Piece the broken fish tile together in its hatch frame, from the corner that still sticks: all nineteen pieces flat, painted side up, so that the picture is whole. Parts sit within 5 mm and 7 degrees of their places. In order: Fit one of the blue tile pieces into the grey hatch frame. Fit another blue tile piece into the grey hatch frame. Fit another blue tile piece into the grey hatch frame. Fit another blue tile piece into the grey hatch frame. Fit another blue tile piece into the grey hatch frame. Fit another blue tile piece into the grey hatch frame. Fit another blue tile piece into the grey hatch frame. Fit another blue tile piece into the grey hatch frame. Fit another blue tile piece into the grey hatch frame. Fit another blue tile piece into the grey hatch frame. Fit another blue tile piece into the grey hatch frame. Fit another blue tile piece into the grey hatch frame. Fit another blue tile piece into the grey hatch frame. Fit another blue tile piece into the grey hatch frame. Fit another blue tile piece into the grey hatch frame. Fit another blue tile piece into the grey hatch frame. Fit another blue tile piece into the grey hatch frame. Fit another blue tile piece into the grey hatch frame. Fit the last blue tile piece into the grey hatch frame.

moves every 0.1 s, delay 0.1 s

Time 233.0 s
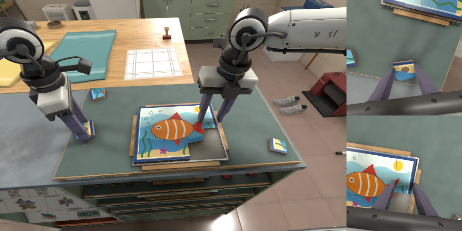C550 R528598327491600500599509507050e601519294 L433599318500600500541500409055e380518267 E495550

R526492490500505498500 L541492492500526500500
R533497488500506498500 L551498490500532500500
R535500487499507498500 L555500489500535500500e531494528
R535501487499507498500 L555500490500536500500e535495528
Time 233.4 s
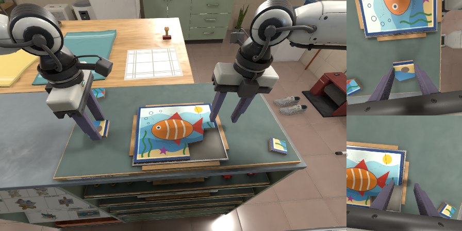C550 R539594323493600501600507500055e609518288 L449595315500600500506500400055e387516274 E495550

R535500487500507498500 L554500490500535500500e537496526
R536500486500506498500 L554500489500535500500
R536500487499506498500 L555500489500535499500
R535500487499507498500 L555500490499535499500
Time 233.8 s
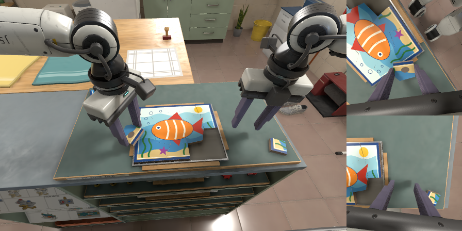C550 R554595317496600501599504490055e621520277 L473595310499600500453500412055e404514286 E495550

R535499487499507498500 L554500490500535500500
R535498487499507498500 L555500489500535500500
R535498487500507498500 L555502489500535499500e549504511
R534498488500506498500 L552505490500534499500
